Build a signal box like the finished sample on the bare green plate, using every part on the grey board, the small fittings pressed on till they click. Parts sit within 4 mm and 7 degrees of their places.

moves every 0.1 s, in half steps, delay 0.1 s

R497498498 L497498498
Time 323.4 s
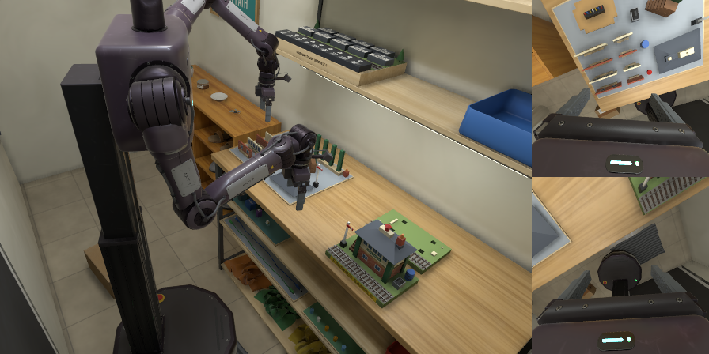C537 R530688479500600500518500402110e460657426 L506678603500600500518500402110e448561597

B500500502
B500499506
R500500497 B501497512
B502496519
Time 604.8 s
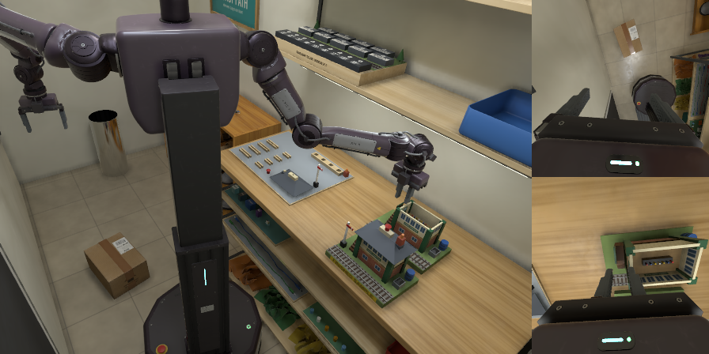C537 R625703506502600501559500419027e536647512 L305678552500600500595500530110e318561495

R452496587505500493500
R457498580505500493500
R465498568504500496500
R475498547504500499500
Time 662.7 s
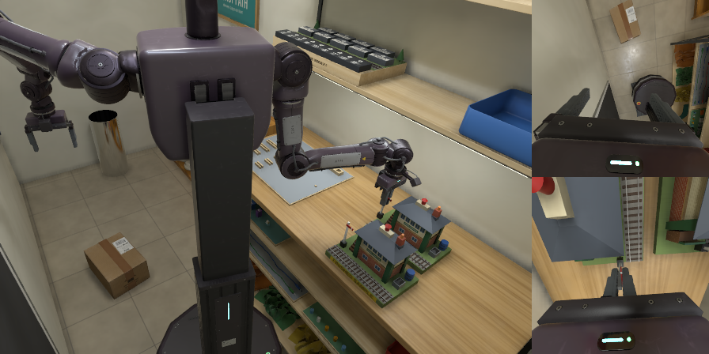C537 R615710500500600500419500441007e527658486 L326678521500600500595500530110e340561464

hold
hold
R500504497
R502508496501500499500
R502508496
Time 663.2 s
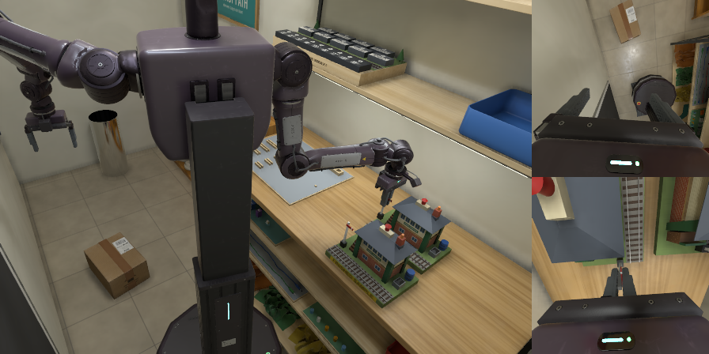C537 R615711500500600500419501441007e526658486 L326678521500600500595500530110e340561464

R500506497
hold
hold
R501500499
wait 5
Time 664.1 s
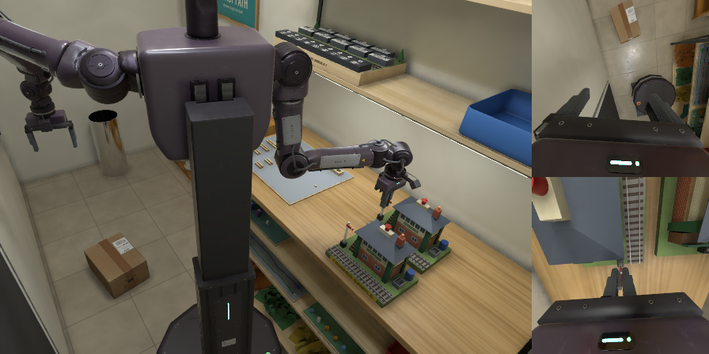C537 R615711500500600500419501441007e526658487 L326678521500600500595500530110e340561464

hold
R500502497
R500506497501498499500
R500506497
R501506499500500500500
R501506499
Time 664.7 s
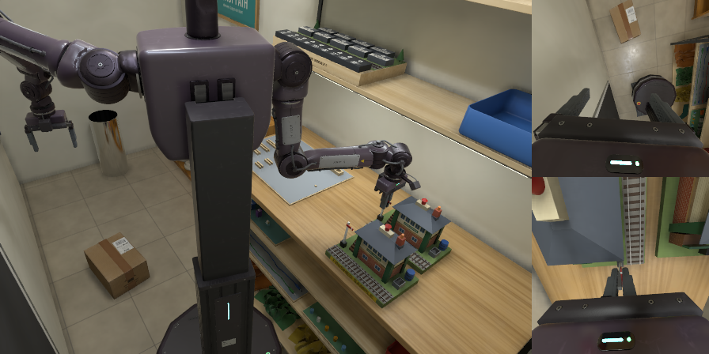C537 R615713499501600501419501441007e525658487 L326678521500600500595500530110e340561464

R501506499
R501510499
R501514499
R501520499
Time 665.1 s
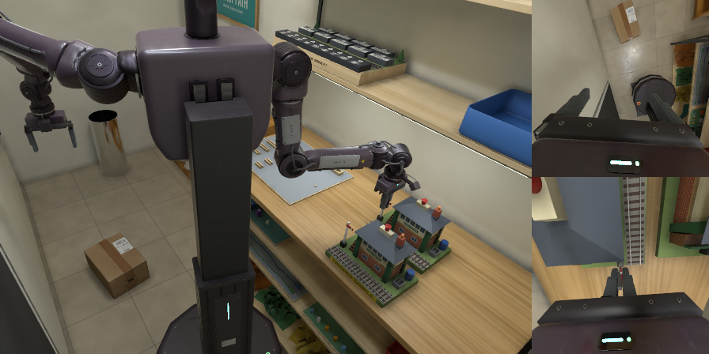C537 R615713499501600501419501441007e526658487 L325679521500600500595500530110e339561464

R501526499
R501532499
R501536499
R499538499
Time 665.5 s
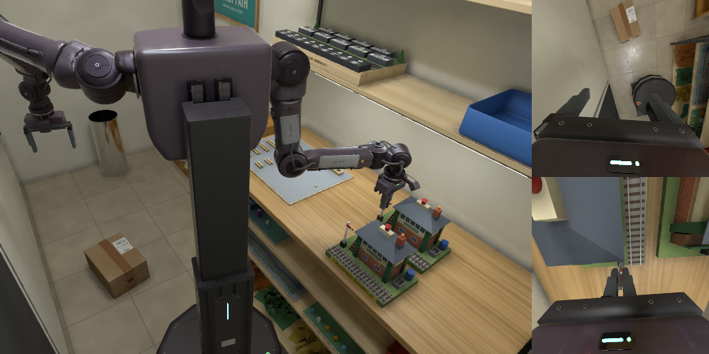C537 R615713499502600501419502441007e527658488 L325679521500600500595500530110e339561464

R499534499
R497526500
R497516500
R499500501
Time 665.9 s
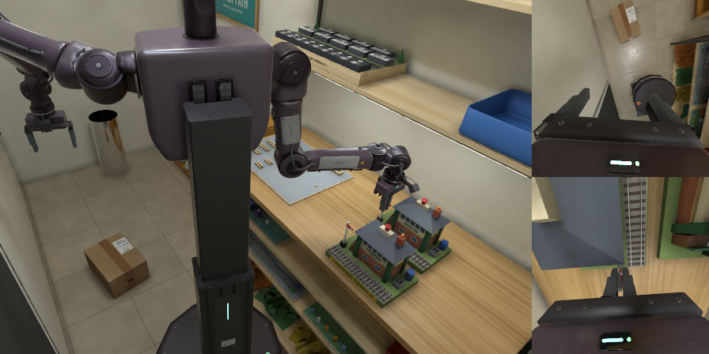C537 R615715499501600500419501441007e526658487 L326678521500600500595500530110e340561464

R500496500
hold
R500496500
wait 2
R500496500500500500507
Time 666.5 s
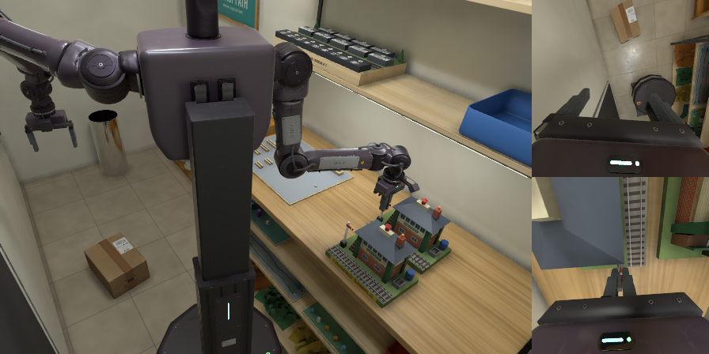C537 R615715499501600500419501441007e525658487 L326678521500600500595500530110e340561464

hold
R501496499
hold
hold
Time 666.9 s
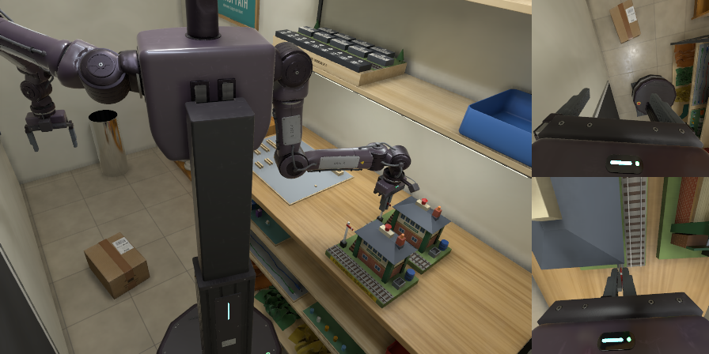C537 R615715499501600500419501441007e526658487 L326678521500600500595500530110e340561464

hold
R501496499500500500507
hold
hold
R501496499501500499522
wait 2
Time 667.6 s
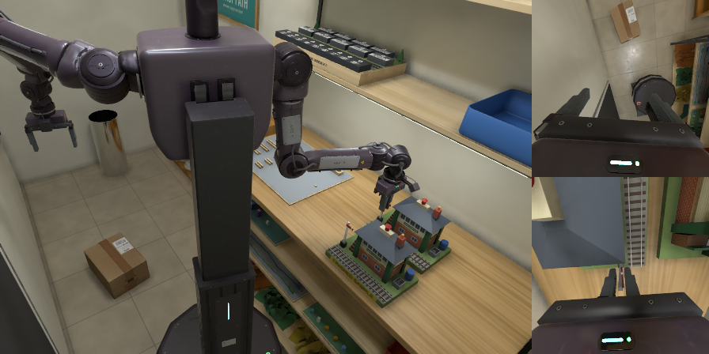C537 R615714499502600500419502441028e525658487 L326678521500600500595500530110e340561464

hold
R500494497
R500478497
R500458497
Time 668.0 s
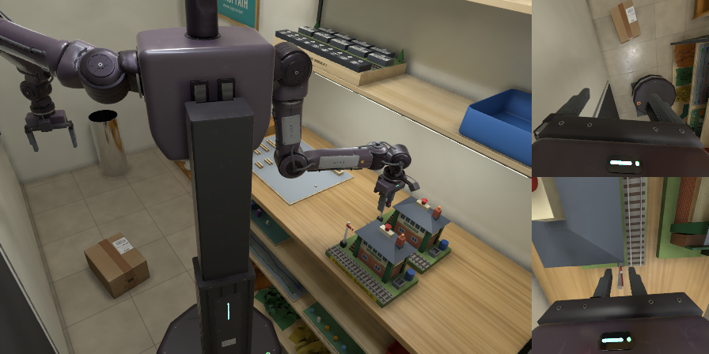C537 R615712499502600500419502441029e525658487 L326678521500600500595500530110e339561464

R500444497
R496446501
R488460511e495500494
R473476524e483502496
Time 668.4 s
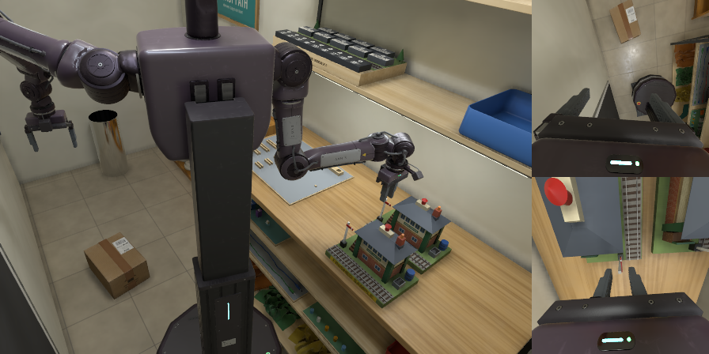C537 R613701501502600500419502441029e525658484 L326678521500600500595500530110e340561464

R457486542e471502492
R445488556e465502486
R438486562e467500482
R438488560e474500480
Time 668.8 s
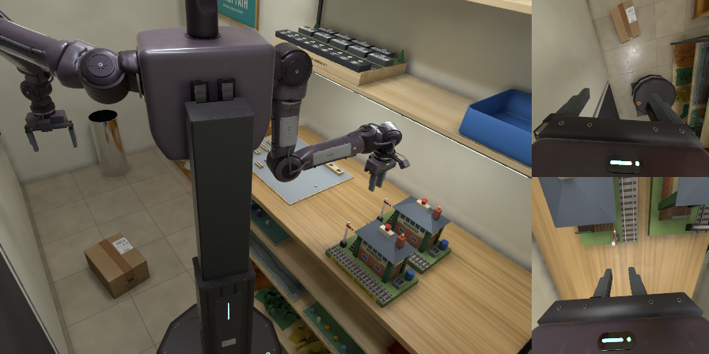C537 R600698514502600500419502441029e518659481 L326678521500600500595500530110e340561464

R448490550e482498484
R462492538e489498488
R475496526e495498494
R485500514e496500498
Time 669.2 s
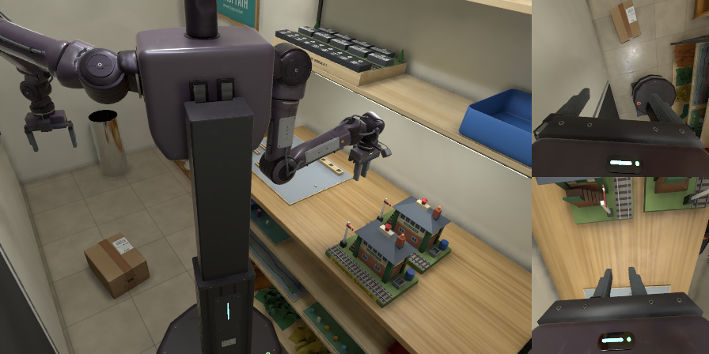C537 R592696521502600500419502441029e515658478 L326678521500600500595500530110e340561464

R496500504
hold
hold
hold
R501500499500500500540
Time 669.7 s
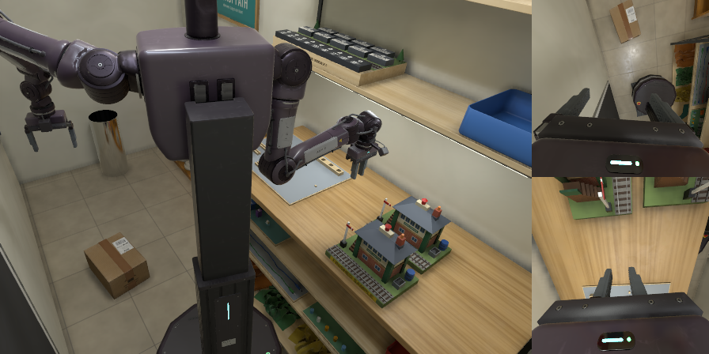C537 R592696522502600500419502441029e515658478 L326678521500600500595500530110e339561464

R501500499500500500540
R501500499500500500540
R503500497500500500540
R503500497500500500540
R501500499501500501540
R501500499501500501540
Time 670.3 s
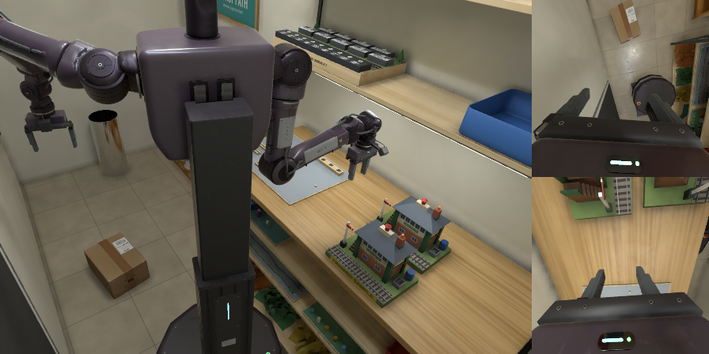C537 R592696522502600500419502441069e515658478 L326678521500600500595500530110e340561464

R501500499500500500540
hold
hold
hold
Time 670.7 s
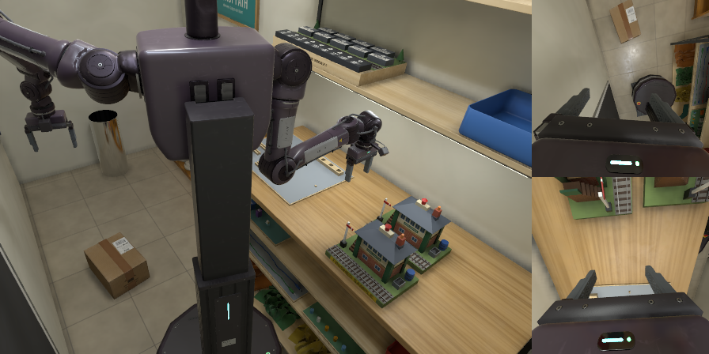C537 R592696522502600500419502441109e515658478 L326678521500600500595500530110e340561464

hold
hold
hold
hold
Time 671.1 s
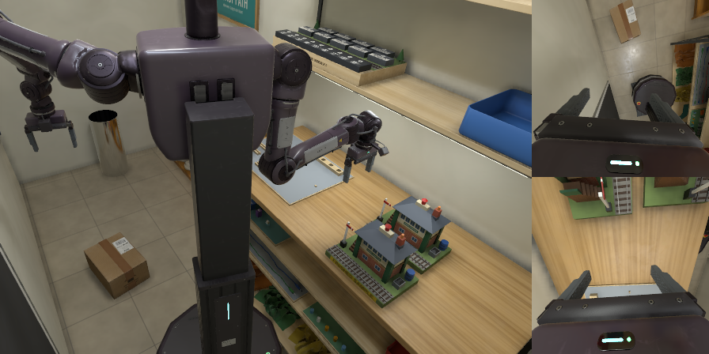C537 R592696522502600500419502441109e515658478 L326678521500600500595500530110e340561464

hold
hold
hold
hold
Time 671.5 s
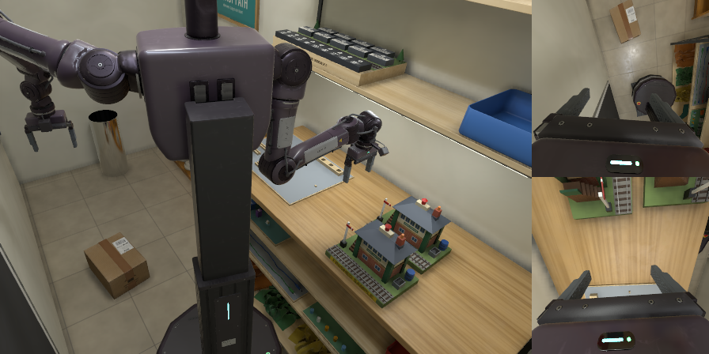C537 R592696522502600500419502441109e515658478 L326678521500600500595500530110e340561464

done
